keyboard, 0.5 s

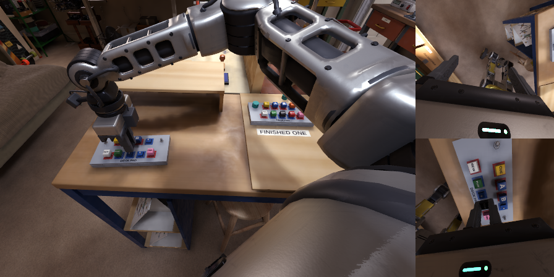R -210 370 306, 1 100 -1, -5 1 100, 17. L -422 119 -64, 0 100 0, 62 0 78, 110. Base. Head -34 49. Camera 434, 0 75 66, 100 0 0

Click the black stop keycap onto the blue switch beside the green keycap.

R> a8 f8 s5 x9
